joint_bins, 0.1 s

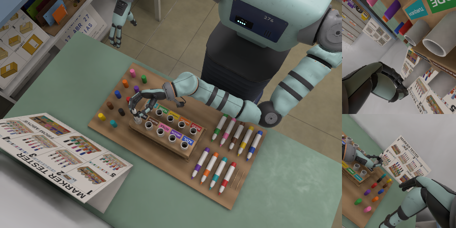R joints 82 123 -53 137 115 -71 66, 397 -340 256, 0 0 -100, 100 0 0, 81, tips 13 -10 103, 18 89 104, 3 90 105. L joints 68 7 -61 86 -11 -54 -1, 579 -185 149, 100 0 -1, 0 100 1, 14, tips 13 -27 104, 17 -53 105, 3 -54 105. Torso joints 186. Base. Camera 747 77 922, -28 -20 -94, -54 84 -2

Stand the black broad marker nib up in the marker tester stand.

128 128 128 128 128 128 128 255 128 128 128 128 128 128 128 128 128 128 128 128 128 128 128 128 0 128 130 128 128 127 129 128 128 128 128 128 128 128
